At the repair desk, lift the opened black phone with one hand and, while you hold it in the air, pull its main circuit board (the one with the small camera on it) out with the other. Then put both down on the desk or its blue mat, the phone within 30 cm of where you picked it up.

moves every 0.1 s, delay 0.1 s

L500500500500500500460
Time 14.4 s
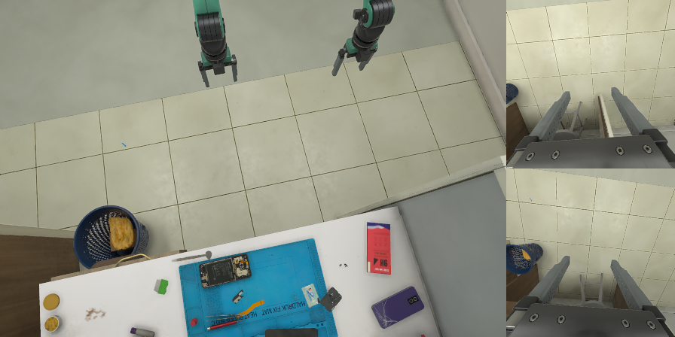C575 R473723381500600500597500523080e466618424 L576723392500600500597500523080e566617432

R488502492497501504500 L501495486496498500460
R469505480493503510500 L502488464491495499460
R453506467489504514500 L503480445486492499464
R447503459486504516500 L502476436484490499500
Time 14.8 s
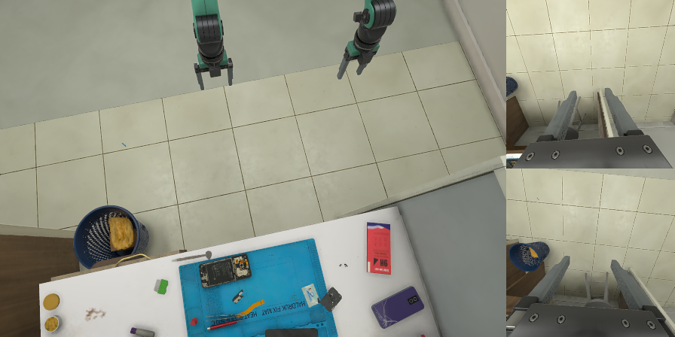C575 R466724377493600495598508521080e466618423 L576720384501600494597501526047e566617432

R447498454484503516500 L500473436484490500500
R449494450482501515500 L498471438484491501500
R454489446481498513500 L495468439484491502500
R460484443480496511500 L493466441484491503500
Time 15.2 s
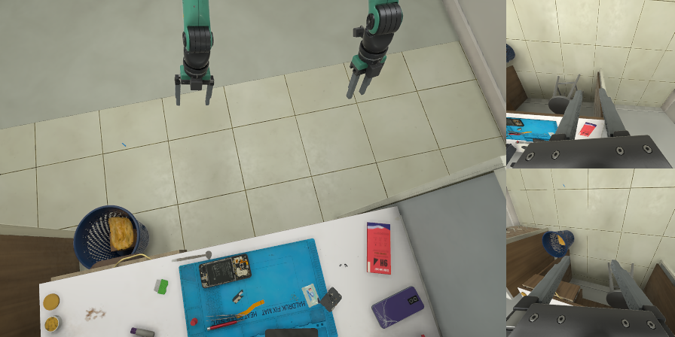C575 R448723360475594476595528514080e465618414 L576710362503597474593507537033e566615427

R467479440480494507500 L490464442484491504500
R474475437479492504500 L488463444484492505500
R482472437480490501500 L485461446484492505500
R489470438481488499500 L483460448485493506500
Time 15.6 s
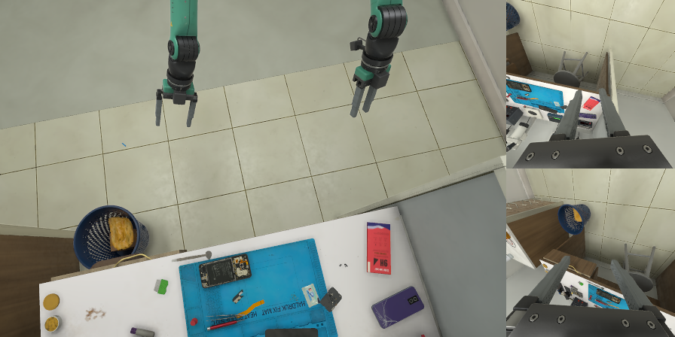C575 R437717342471584455592538512080e462616405 L574699343502591458588518544033e566614422

R494472448484488498500 L484463456487494506500
R498477460487490497500 L486471467490496506500
R502483473491492497500e492495490 L488478477493497505500
R503485478494493497500e494497494 L489481481494497504500
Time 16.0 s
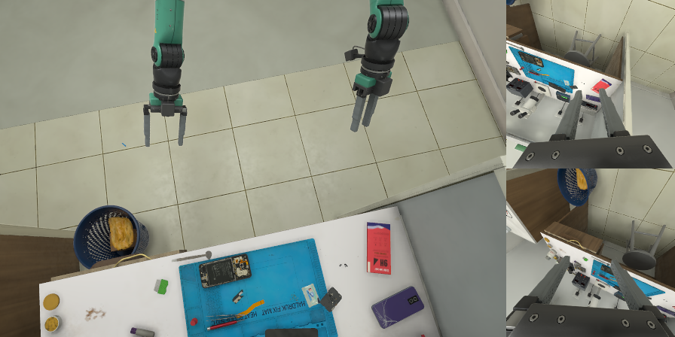C575 R435707321481573434590539518080e457612396 L568685326500582443582532547033e564612418

R504484478494493496500e493496494 L489480480494497504500
R506477470492490494500e490493490 L484472474492497506500
R508469463490487492500 L477463467489496508500
R511462459490484490500 L470456463488496510500
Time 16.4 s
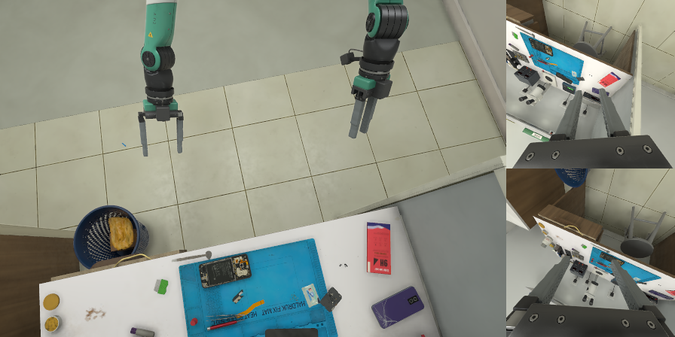C575 R437700312492567426590536523080e454611393 L563677317497577436578541547033e563611416

R512458461491482489500 L466454464488496512500
R514456466493481489500 L464453467489497513500
R514454471495481489500 L461453470490497513500
R513452475498480490500 L458453474491498513500
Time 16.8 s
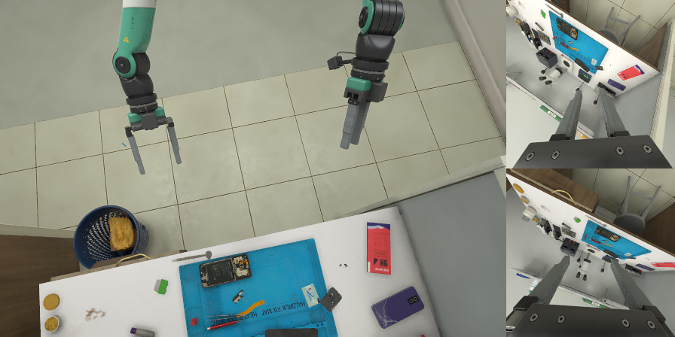C575 R441685298518558421588527540080e448605386 L551660305491566426569558543033e561609411

R511449480500480490500 L457453476491499514500
R508446484503479491500 L455454480492500515500
R506443489506479493500 L453454483493500515500
R501440492508480495500 L451456487495501515500
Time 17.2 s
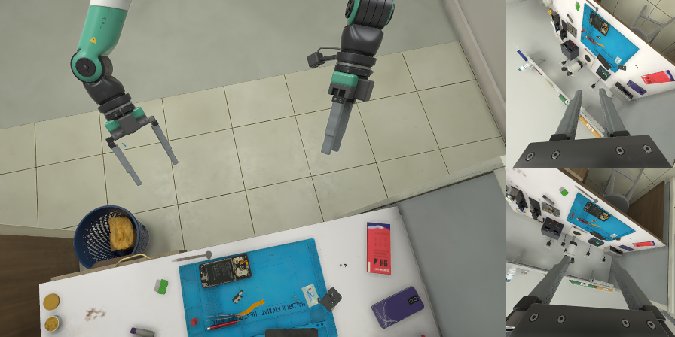C575 R445667291544556429578517561080e441599380 L535643296481555419557573537033e557607407

R497438496510482498500 L450456490495501515500
R493437499512485500500 L449457494496502516500
R490437501512487503500 L447458497497502516500
R488437502512490505500 L446459500498503516500
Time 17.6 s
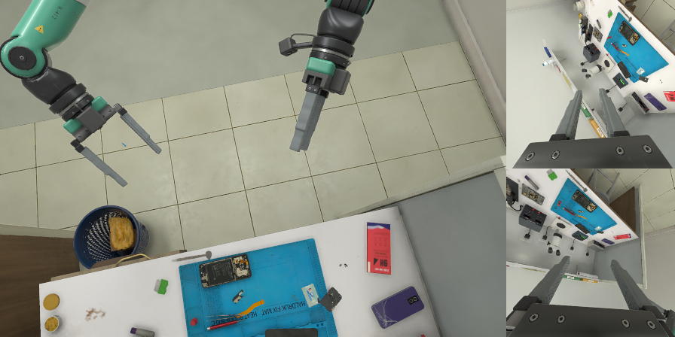C575 R444645289558563448563506577080e436589373 L517627293471546416542585532033e551604403

R488437502512492507500 L445461503499504515500
R488437502511495508500 L445462507500504515500
R489437503510497509500 L445463510501505515500
R491436504508500510500 L445465514502505515500
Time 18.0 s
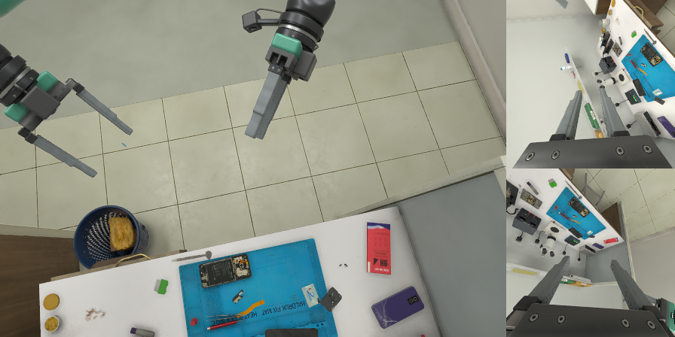C575 R439623290555574462556500583080e433579366 L497613294459539417526592530033e545600401

R493438505507501510500 L445466516503506515500
R497456503504501507500 L444468520504506514500
R499478501 L444469522504506514500
R501494500 L445471526505506513500
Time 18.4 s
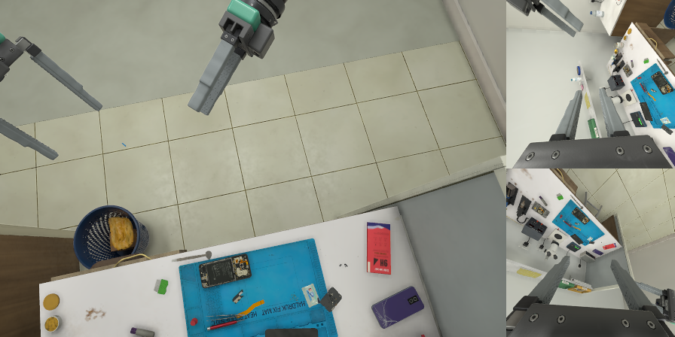C575 R436603291546583467558500582080e433571362 L477601299447533422511594532033e538597400

R501499500 L448472527505506512500
L464481520504505508500
R501500500500500500500 L482490510
hold
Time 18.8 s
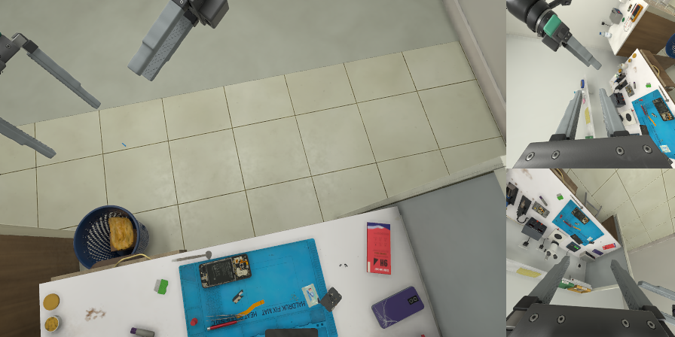C575 R436603291546583468557500582080e433570362 L461593307439530426502593536033e531593400

hold
hold
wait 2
B500498502
B499493509
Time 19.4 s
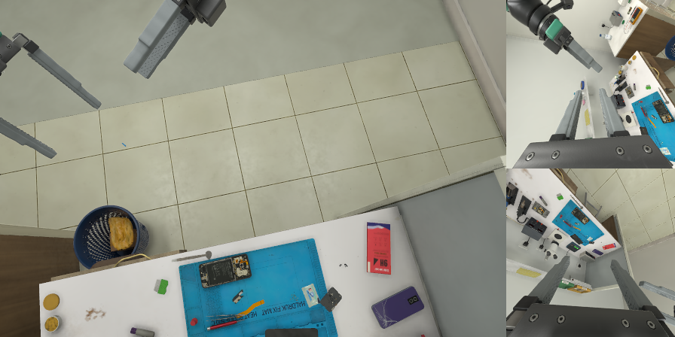C575 R436603291546583468557500582080e433570361 L460592308438530427501593537033e531593400

B499485520
B498476532
B498468542
B497460551
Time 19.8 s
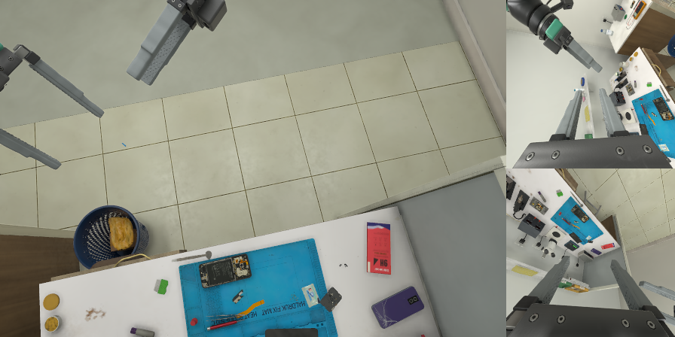C575 R438603288547583470554500584080e431570356 L461592305441530425500593537033e527593400

B497454560
B498449567
B498445572
B498441576
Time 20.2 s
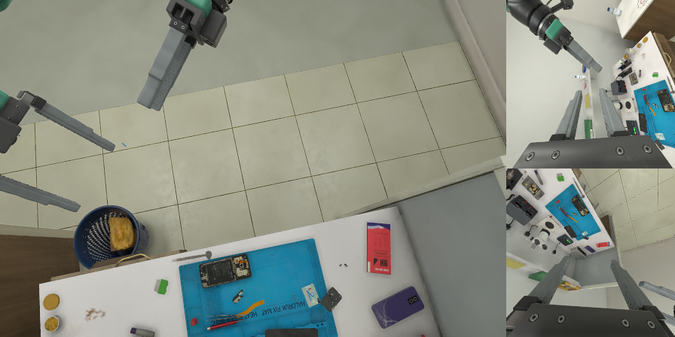C575 R447603272552583479537500593080e428570339 L466592293456530415493593536033e514593399

B498440579
B498439580
B498440578
B498442575
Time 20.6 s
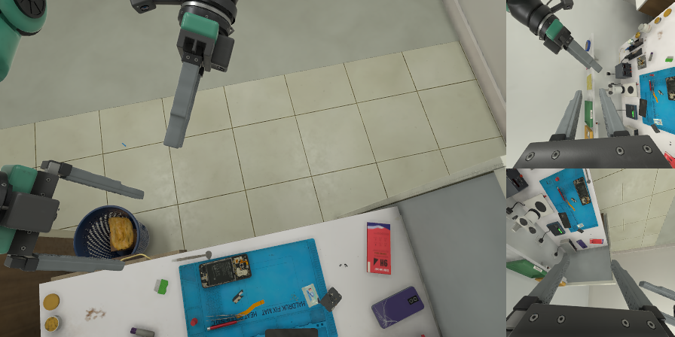C575 R462603254555583492515500599080e427570316 L476592280477530407485593534033e498593394

R500500500 B498446571
L500500500 B498450566
B498456559
B498462550
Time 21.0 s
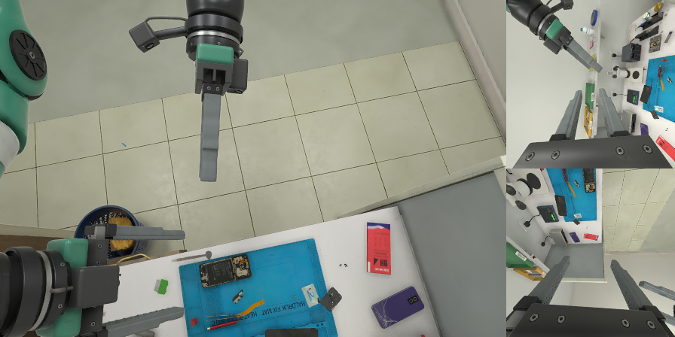C575 R479603242556583504493500600080e432570294 L487592270497530405478593530033e484593386

B498470540
B499478529
B499486518
B499494508
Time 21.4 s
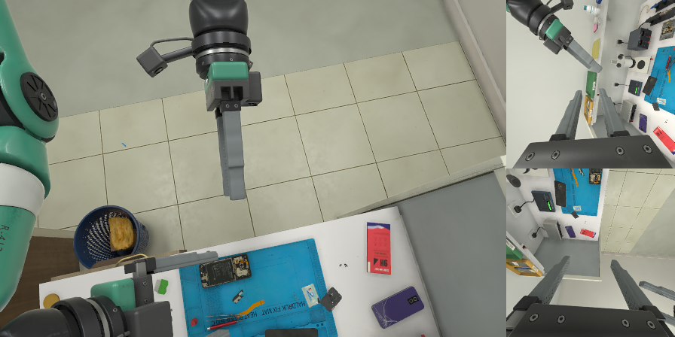C575 R489603237555583510481500598080e437570283 L494592265509530405474593527033e477593380

hold
hold
hold
hold
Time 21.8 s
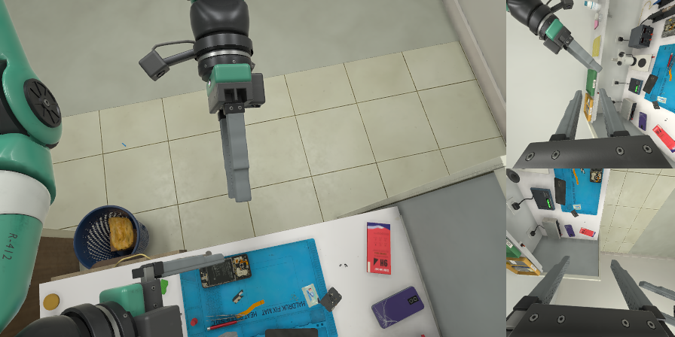C575 R491603236555583511479500598080e438570282 L496592265511530405474593526033e476593380

R500501500 L500501500
R500503500e500503500 L500503500e500503500
R500506500e500507500 L500507500e500507500
R500510500e500511500 L500511500e500511500
R500514500e500514500 L500514500e500515500
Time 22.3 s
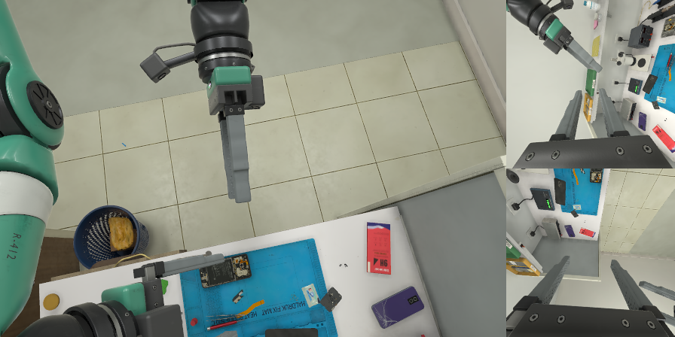C575 R491604236555583511479500598080e438571282 L496594265511530405474593526033e476594380

R500518500e500518500 L500517500e500518500
R500522500e500522500 L500521500e500522500
R500525500e500525500 L500525500e500525500
R500529500e500527500 L500529500e500527501
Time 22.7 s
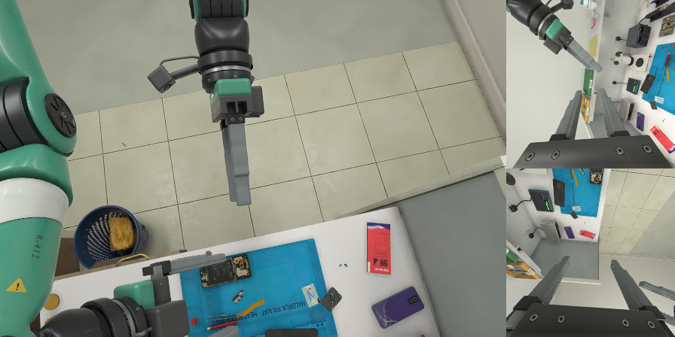C575 R491611236555583511479500598080e438577282 L496600265511530405474593526033e476600380

R500532500e500528501 L500532500e500527502
R500529500e500527501 L500529500e500526501
R500527500e500526500 L500527500e500526501
R500525500e500525500 L500525500e500525500
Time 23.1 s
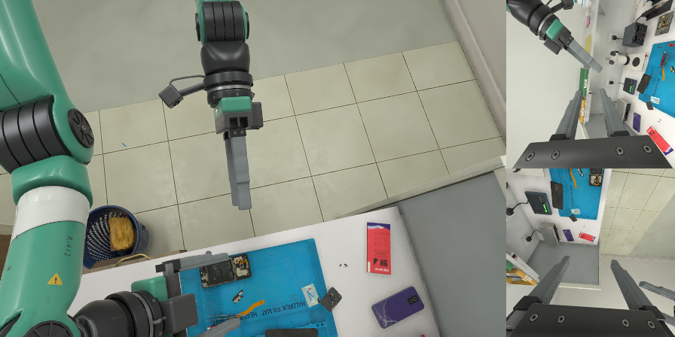C575 R491622236555583511479500598080e438587282 L496611265511530405474593526033e476610380

R500525500e500525500 L500525500e500525500
R500525500e500525500 L500525500e500525500
R500525500e500525500 L500526500e500525500
R500524500e500524500 L500524500e500524500
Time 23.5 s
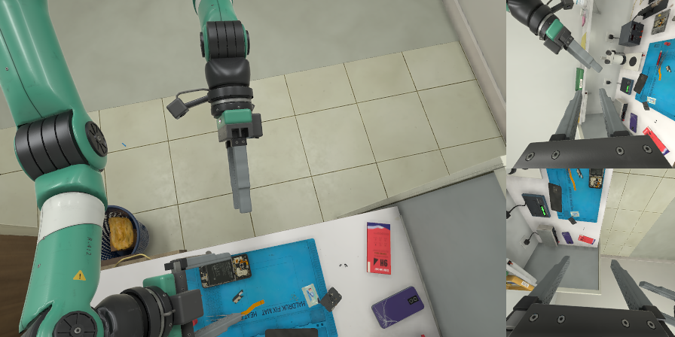C575 R491631236555583511479500598080e438596282 L496620265511530405474593526033e476619380

R500523500e500524500 L500523500e500524500
R500524500e500525500 L500524500e500525500
R500524500e500525500 L500524500e500525500
R500524500e500524500 L500524500e500525500
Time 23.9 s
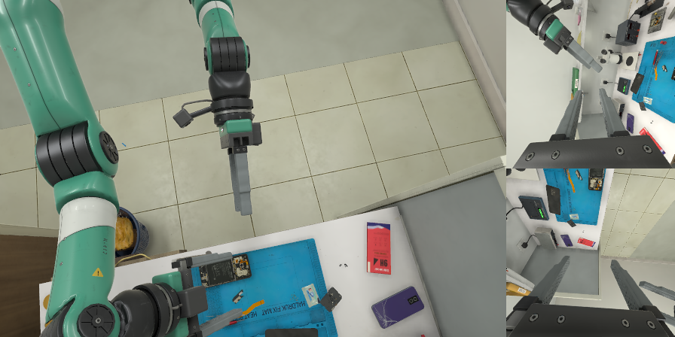C575 R491640236555583511479500598080e438605282 L496629265511530405474593526033e476628380

R500525500e500525500 L500525500e500525500
R500525500e500525500 L500525500e500525500
R500525500e500525500 L500525500e500525500
R500524500e500524500 L500524500e500525500
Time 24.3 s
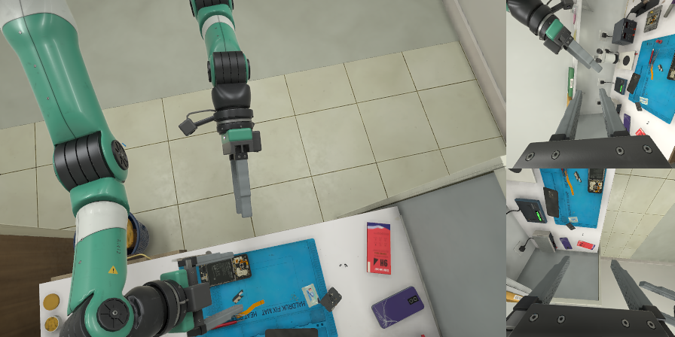C575 R491648236555583511479500598080e438614282 L495637265511530405474593526033e476637380

R500525500e500525500 L500526500e500525500
R500525500e500525500 L500525500e500525500
R500525500e500525500 L500525500e500525500
R500524500e500525500 L500524500e500525500
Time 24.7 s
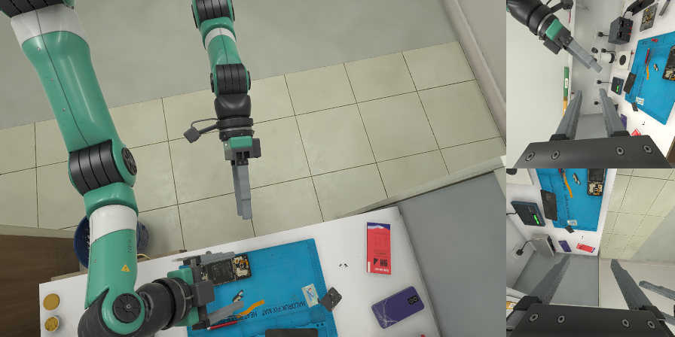C575 R491658236555583511479500598080e438623282 L495647265511530405474593526033e476646380

R500525500e500525500 L500525500e500525500
R500525500e500525500 L500525500e500525500
R500526500e500525500 L500526500e500525500
R500524500e500525500 L500524500e500525500
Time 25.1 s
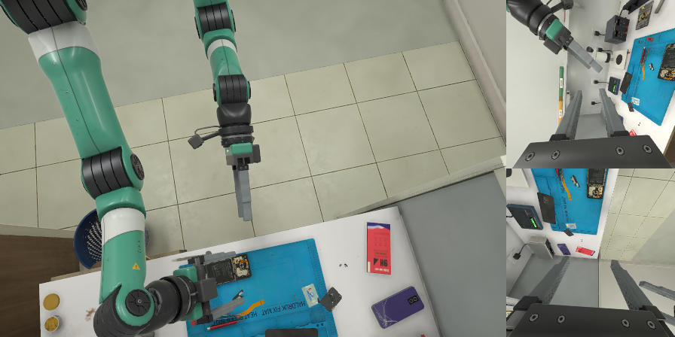C575 R491667236555583511479500598080e438632282 L495656265511530405474593526033e476655380

R500525500e500525500 L500525500e500525500
R500525500e500525500 L500525500e500525500
R500525500e500525500 L500525500e500525500
R500525500e500525500 L500525500e500525500
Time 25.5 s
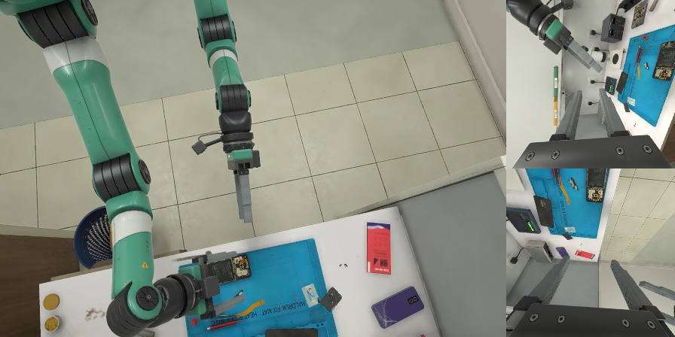C575 R491676236555583511479500598080e438641282 L495665265511530405474593526033e476664380

R500525500e500525500 L500525500e500525500
R500524500e500524500 L500524500e500525500
R500525500e500525500 L500525500e500525500
R500524500e500525500 L500524500e500525500
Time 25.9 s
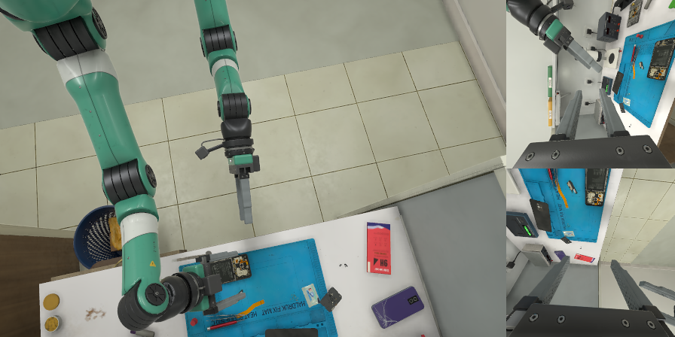C575 R491685236555583511479500598080e438650282 L495674265511530405474593526033e476673380

R500525500e500525500 L500525500e500525500
R500525500e500525500 L500525500e500525500
R500525500e500525500 L500525500e500525500
R500523500e500524500 L500523500e500525500
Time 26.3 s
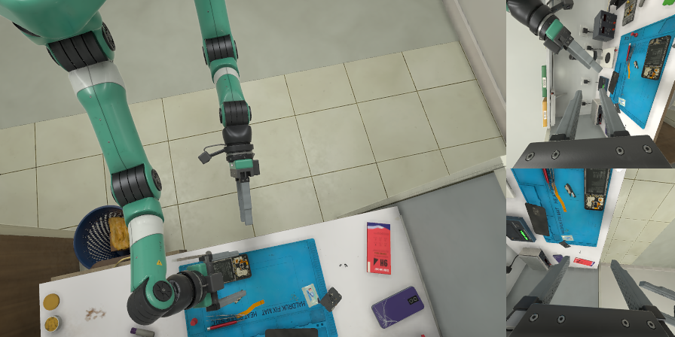C575 R491694236555583511479500598080e438659282 L495683265511530405474593526033e476682380

R500520500e500523499 L500520500e500524499
R500516500e500519499 L500516500e500520499
R500512500e500514499 L500512500e500514499
R500507500e500508500 L500507500e500508500
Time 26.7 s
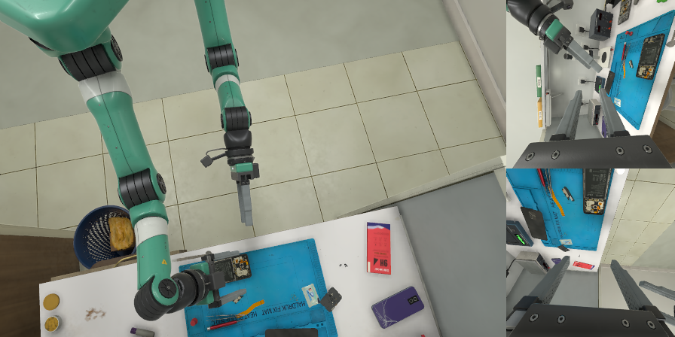C575 R491701236555583511479500598080e438667282 L495690265511530405474593526033e476691380

R500504500
hold
hold
L500502500
R500504500e500504500 L500505500e500504500
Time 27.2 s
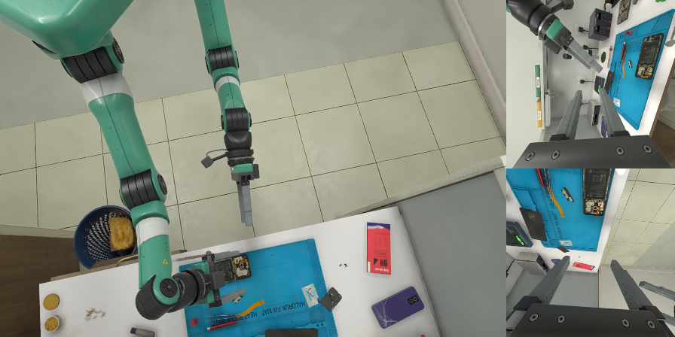C575 R491702236555583511479500598080e438669282 L495691265511530405474593526033e476693380

R500510500e500509500 L500510500e500510500
R500517500e500517500 L500517500e500517500
R500524500e500523500 L500523500e500522500
R500530500e500527501 L500529500e500526501
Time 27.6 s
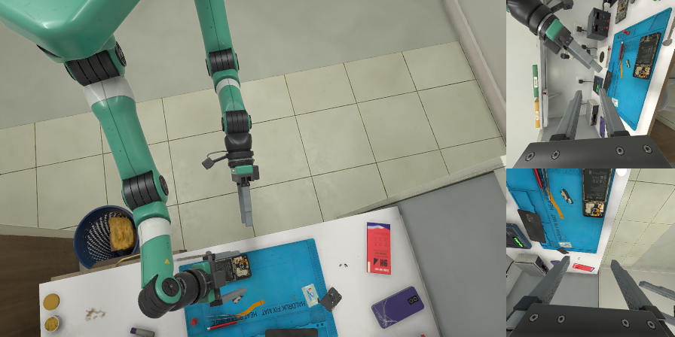C575 R491706236555583511479500598080e438672282 L495696265511530405474593526033e476696380

R500530500e500527501 L500530500e500527501
R500529500e500527501 L500529500e500527501
R500526500e500526500 L500527500e500526501
R500526500e500526500 L500526500e500525500
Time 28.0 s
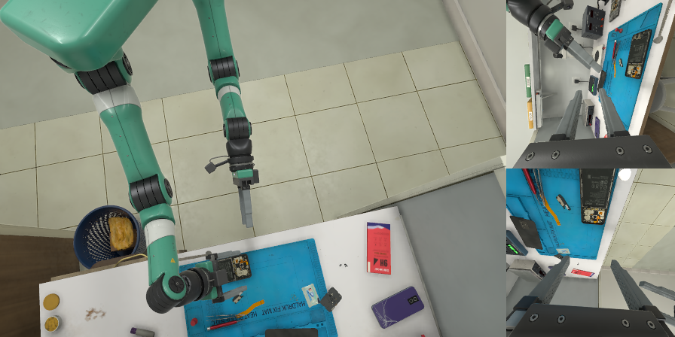C575 R491717236555583511479500598080e438682282 L495706265511530405474593526033e476705380

R500524500e500524500 L500524500e500525500
R500525500e500525500 L500525500e500525500
R500525500e500525500 L500525500e500525500
R500525500e500525500 L500525500e500525500
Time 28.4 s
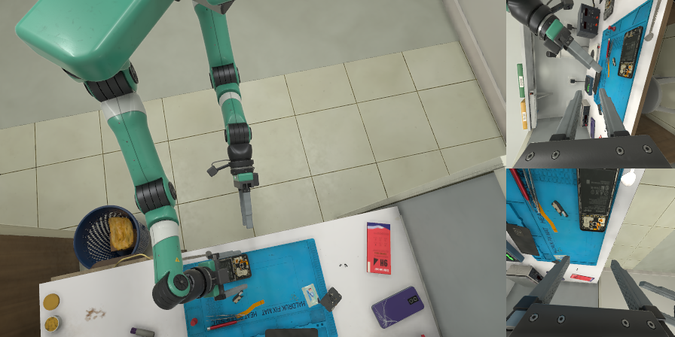C575 R491726236555583511479500598080e438691282 L495715265511530405474593526033e476714380

R500525500e500525500 L500525500e500525500
R500524500e500525500 L500524500e500525500
R500524500e500525500 L500524500e500525500
R500523500e500524500 L500524500e500525500
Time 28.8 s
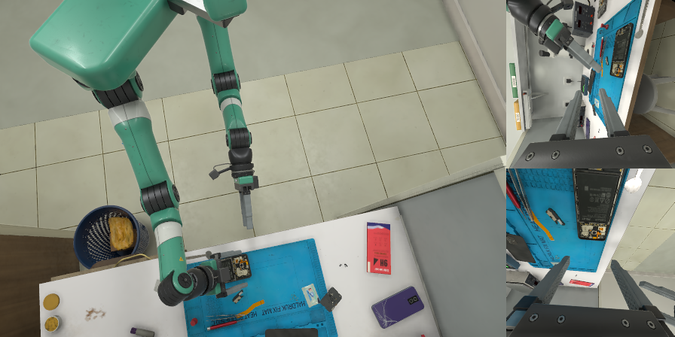C575 R491734236555583511479500598080e438700282 L495723265511530405474593526033e476723380

R500520500e500523499 L500521500e500524499
R500514500e500518499 L500514500e501519499
R500507500 L500507500
hold
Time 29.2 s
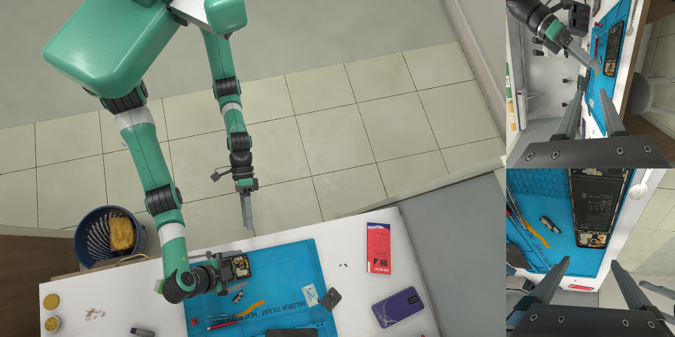C575 R491742236555583511479500598080e438708282 L495731265511530405474593526033e476732380

hold
L500501500
hold
hold
R504513500500499500500
